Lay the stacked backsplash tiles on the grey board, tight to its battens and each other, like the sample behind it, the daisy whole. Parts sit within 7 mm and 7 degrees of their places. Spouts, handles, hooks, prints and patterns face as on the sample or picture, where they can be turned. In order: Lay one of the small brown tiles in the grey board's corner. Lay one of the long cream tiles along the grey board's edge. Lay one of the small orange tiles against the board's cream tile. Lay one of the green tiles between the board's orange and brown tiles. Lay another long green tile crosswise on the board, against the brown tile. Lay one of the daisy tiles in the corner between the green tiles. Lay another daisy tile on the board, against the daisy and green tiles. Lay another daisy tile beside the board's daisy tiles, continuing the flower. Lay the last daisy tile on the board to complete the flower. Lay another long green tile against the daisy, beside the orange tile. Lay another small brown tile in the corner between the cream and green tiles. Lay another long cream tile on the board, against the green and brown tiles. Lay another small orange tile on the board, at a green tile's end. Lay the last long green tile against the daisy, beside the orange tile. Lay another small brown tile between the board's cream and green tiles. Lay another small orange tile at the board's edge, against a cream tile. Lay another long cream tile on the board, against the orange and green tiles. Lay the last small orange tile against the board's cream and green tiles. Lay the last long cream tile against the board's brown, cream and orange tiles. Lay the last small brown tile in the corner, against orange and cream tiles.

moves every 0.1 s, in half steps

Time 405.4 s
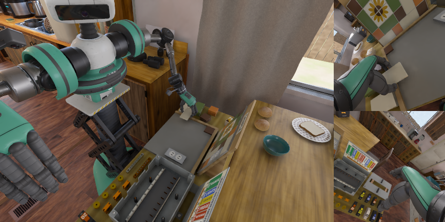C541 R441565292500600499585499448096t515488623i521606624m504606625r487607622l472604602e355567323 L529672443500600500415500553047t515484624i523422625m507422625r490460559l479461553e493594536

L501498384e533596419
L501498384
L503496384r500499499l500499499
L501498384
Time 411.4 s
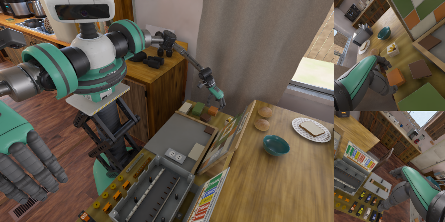C541 R441565292500600499585499448096t515488623i521606624m504606625r487607622l472604602e355567323 L574672463500600500417500556058t515489624i524417625m506417625r490460566l478461560e497593533

hold
hold
hold
L500508500
L498518501
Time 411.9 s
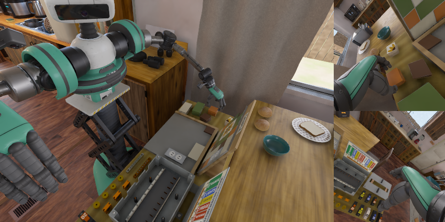C541 R441565292500600499585499448096t515488623i521606624m504606625r487607622l472604602e355567323 L574673463500600500417500556058t515489624i524417625m506417625r490460566l478461560e497593532

L498526501
L499524498t500497500i500503500m500502500
L500516500t500495500i500505500m500505500
L501508502t500495500i500505500
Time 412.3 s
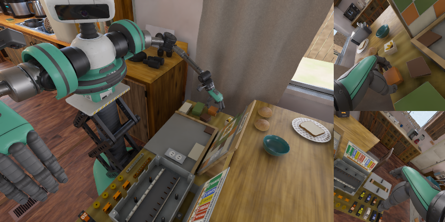C541 R441565292500600499585499448096t515488623i521606624m504606625r487607622l472604602e355567323 L574677463500600500417500556051t515486624i524420625m506420625r490460566l478461560e497596531

L500504500t500495500i500505500m500504500
Lt500501500i500501500m500504500
Lt500498500m500501500
Lt501493500i500503500m500502500r500500498l501500498
L497500499t501487498i500505499m500503499r500500497
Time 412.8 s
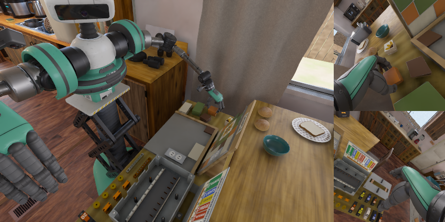C541 R441565292500600499585499448096t515488623i521606624m504606625r487607622l472604602e355567323 L574677463500600500417500556049t515486624i524422625m506422625r490460566l479461560e497596531

L495492493t501486498i500506499m500505499l501500497
L490484482t501486498i499508499m500507499r500500497l501500497
L480480458r500500497
L466484436500498500500r500500497l501500498e510508487
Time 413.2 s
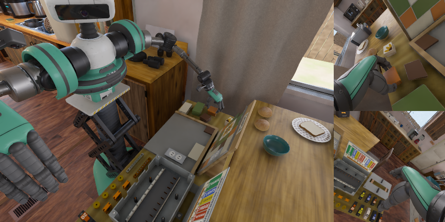C541 R441565292500600499585499448096t515488623i521606624m504606625r487607622l472604602e355567323 L571675459500600500417500556047t515484624i524422625m506422625r490460562l479461556e498596531

L459492419r500500497l500500498e513518479
L454496413500498500500e514526472
L452498407500498500500r500499497l500500498
L451498405
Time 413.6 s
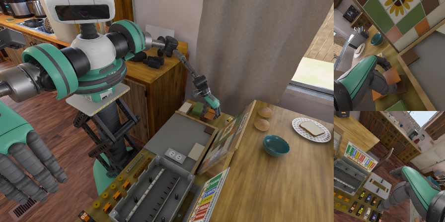C541 R441565292500600499585499447096t515488623i521606624m504606625r487607622l472604602e355567323 L562674441500600500416500555047t515484624i523422625m506422625r490460559l479461554e500601525

L451498405500498500500r500499498l500499498
L450500406
L449500404499498498500r499499498
L450502406499498498500
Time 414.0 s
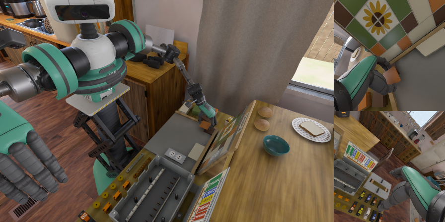C541 R441565292500600499585499448096t515488623i521606624m504606625r487607622l472604602e355567323 L552674422500600500415500553047t515484624i523422625m506422625r490459557l479460552e503610515

L453504409500498500500r500499499l500499499
L456508417500498500500e506532432
L466510436r500498499l500499499
L479512461
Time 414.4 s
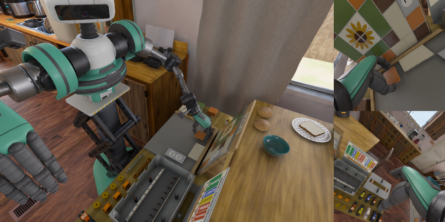C541 R441565292500600499585499448096t515488623i521606624m504606625r487607622l472604602e355567323 L543675405500600500415500552047t515484624i523422625m506422625r490458556l478459551e504617501

L489508485
L497504497
hold
hold
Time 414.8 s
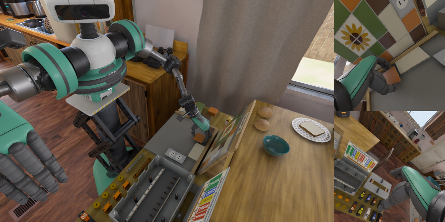C541 R441565292500600499585499448096t515488623i521606624m504606625r487607622l472604602e355567323 L542677403500600500415500552047t515484624i523422625m506422625r490457556l478458551e504618499

hold
L500510500498500501500
L499522498496500502500
L494520492
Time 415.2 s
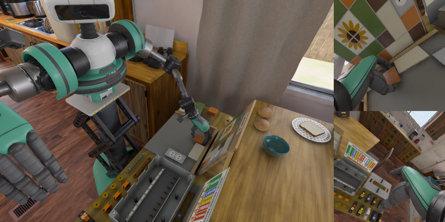C541 R441565292500600499585499448096t515488623i521606624m504606625r487607622l472604602e355567323 L542679402499600499415500552047t515484624i523422625m506422625r490457556l478458551e503619499

L490508482
L485502476500502500500
L481500471
L481498471
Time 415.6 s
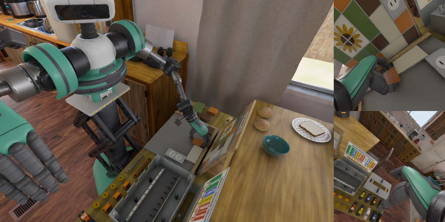C541 R441565292500600499585499448096t515488623i521606624m504606625r487607622l472604602e355567323 L539680397499600499415500553047t515484624i523422625m506422625r490457556l478458551e503621496

L481498471
L483498475
L483498475
L487498479500502500500
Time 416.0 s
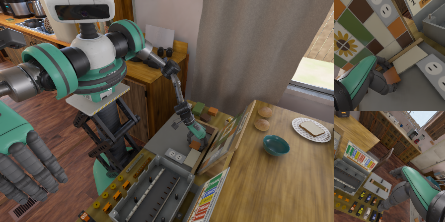C541 R441565292500600499585499448096t515488623i521606624m504606625r487607622l472604602e355567323 L535680392499600499415500553047t515484624i523422625m506422625r490457556l478458551e502623491

L491498484t500490499i500505500m500505499
L495498493500502500500t500497500i500502500m500502500
Lt500501500i500499500m500499500
L500500500t500501500
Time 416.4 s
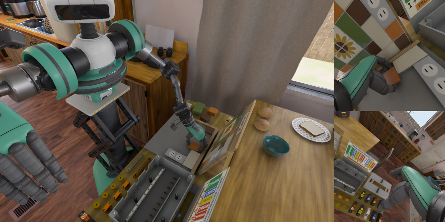C541 R441565292500600499585499448096t515488623i521606624m504606625r487607622l472604602e355567323 L534680390499600499416500554050t515486624i524421625m506421626r490457556l478458551e502623489

L500500500t500501500i500498500m500498500
Lt500502500i500498500m500498500
Li500498500m500498500
Li500499500r500501501l500501501
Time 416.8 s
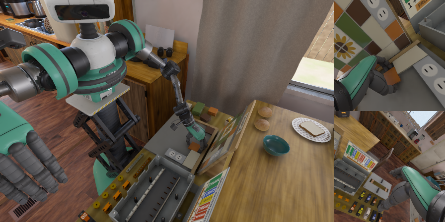C541 R441565292500600499585499448096t515488623i521606624m504606625r487607622l472604602e355567323 L534680390499600499416500554053t515488624i524419625m506419625r490457556l478458551e502623489

L500498500499500498500r500501502
L497494503495498489500r500502506l501502505e500498511
L495492504491498478500r500501504l501501504
L499492503488498477500r500503504
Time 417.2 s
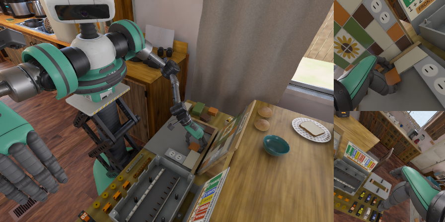C541 R441565292500600499585499448096t515488623i521606624m504606625r487607622l472604602e355567323 L534679390509599494416511553054t515488624i524419625m506419625r490459561l478460555e502623491

L506494498489498483500r500501505l500500505
L515496489494500492500
L523498484498500496500
L522498484
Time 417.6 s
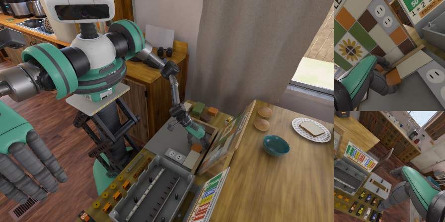C541 R441565292500600499585499447096t515488623i521606624m504606625r487607622l472604602e355567323 L537678388515598491417518552054t515488624i524419625m506419625r490460565l478461559e501624491

L514500492r500500501
hold
L502500499
Lt500499500
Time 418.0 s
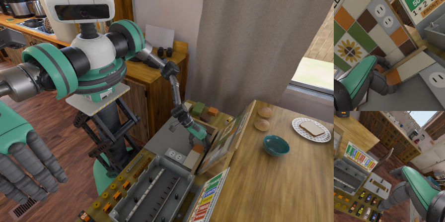C541 R441565292500600499585499448096t515488623i521606624m504606625r487607622l472604602e355567323 L539678387515598491417518552054t515488624i524419625m506419625r490460566l478460560e501624490

hold
L498498501
L493498505
L489496509
L490488507
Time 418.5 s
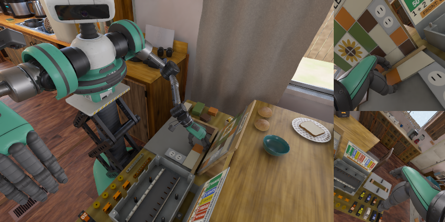C541 R441565292500600499585499448096t515488623i521606624m504606625r487607622l472604602e355567323 L538678388515598491417518552054t515488624i524419625m506419625r490460566l478460560e501624491

L496480506
L502470521501500502500
L506468541t500502500i500498500m500498500
L511472567502498504500e510468561
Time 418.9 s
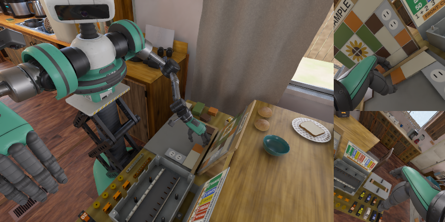C541 R441565292500600499585499448096t515488623i521606624m504606625r487607622l472604602e355567323 L538672392515599491416517552054t515488624i524419625m506419625r490460566l478460560e502622496

L517482591502496506500
L519490607505496507500
L519496611505498507500
L520498613505498507500
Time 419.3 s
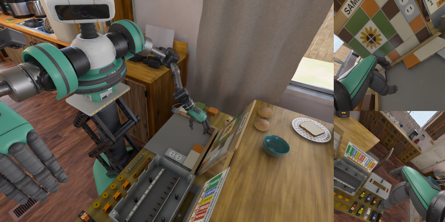C541 R441565292500600499585499448096t515488623i521606624m504606625r487607622l472604602e355567323 L541670410512599493415513551057t515489624i524417625m506417625r490460566l478460560e502614513

L520498615503496507500
L521500617503496507500
L519500618505496507500
L520500615506498508500
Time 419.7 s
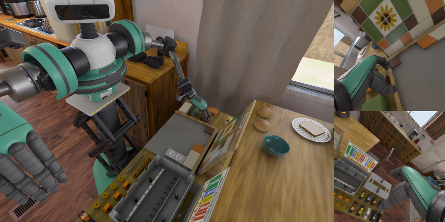C541 R441565292500600499585499448096t515488623i521606624m504606625r487607622l472604602e355567323 L545670437507600496413508549057t515489624i524417625m506417625r490460566l478460560e497599530

L520500615506498508500
L520502613503496507500
L517504608503496507500
L513506583
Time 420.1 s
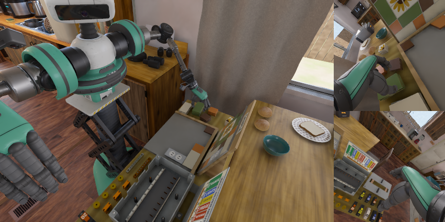C541 R441565292500600499585499448096t515488623i521606624m504606625r487607622l472604602e355567323 L549671461501600499412502547057t515489624i524417625m506417625r490460566l478460560e491583540

L510508554503498503500
L504506524
hold
hold
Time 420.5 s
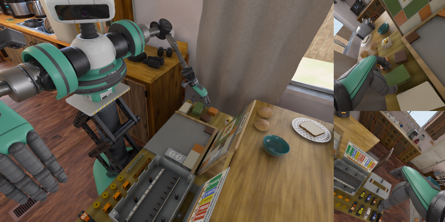C541 R441565292500600499585499447096t515488623i521606624m504606625r487607622l472604602e355567323 L550672468500600500411500546057t515489624i524417625m506417625r490460566l478460560e490579541

hold
hold
L501508502
L499518503
L498526501500502500500
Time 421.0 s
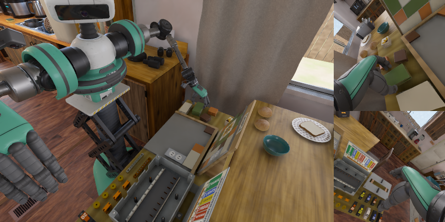C541 R441565292500600499585499448096t515488623i521606624m504606625r487607622l472604602e355567323 L550673468500600500411500546057t515489624i524417625m506417625r490460566l478460560e490580541

L499524498t500497500i500503500m500503500
L500518500t500495500i500505500m500505500
Lm500505500
Lt500495500i500505500m500505500
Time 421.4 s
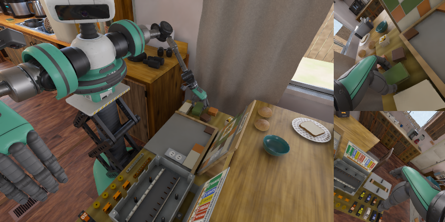C541 R441565292500600499585499448096t515488623i521606624m504606625r487607622l472604602e355567323 L550677468500600500412500547050t515486625i524421625m506421626r490460566l478460560e490583541

Lt500501500i500501500m500501500
L500500500t501495499i500502499m500502499r500500499
Lt501490499i500504500m500504499r500500497l501500498
L499500498t501486498i499506499m500506498
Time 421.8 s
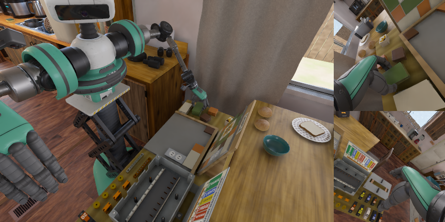C541 R441565292500600499585499448096t515488623i521606624m504606625r487607622l472604602e355567323 L550677468500600500412500547048t515485624i524422625m506422625r490460564l479460559e490583541

L498490490r500500497l501500497
L496482476t501487498i499507499m500507498r500500497
L495480448498502501500m500507499l501500498
L495486422r500500497l500500498
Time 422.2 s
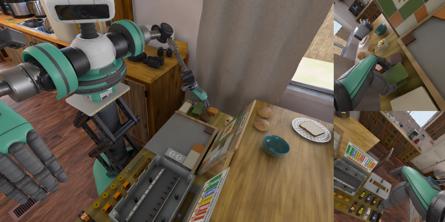C541 R441565292500600499585499448096t515488623i521606624m504606625r487607622l472604602e355567323 L549674461500600499412500548047t515484624i523422625m507422625r490460561l479460556e491585540

L494492403498504501500t500487498l500500498
L491496395498504501500e532564452
L490496389496504502500r500499497l500499498
L491498387496504502500
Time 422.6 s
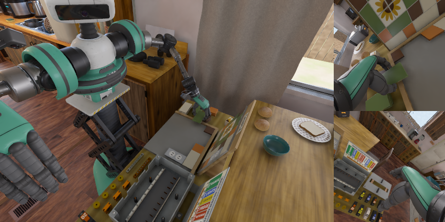C541 R441565292500600499585499448096t515488623i521606624m504606625r487607622l472604602e355567323 L547674439498600498413500550047t515484624i523422625m507422625r490460558l479460553e497598531

L489500387498504501500
L490500389498504501500r499499499l500499498
L489502392497504499500
L489506398496504500500
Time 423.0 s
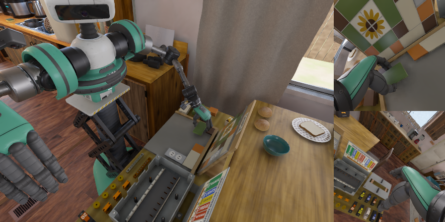C541 R441565292500600499585499447096t515488623i521606624m504606625r487607622l472604602e355567323 L545674416498600497415500553047t515484624i523422625m507422625r490459557l478459552e503611514

L491508423r500499499
L497508451498502501500
L498506479
L500502494
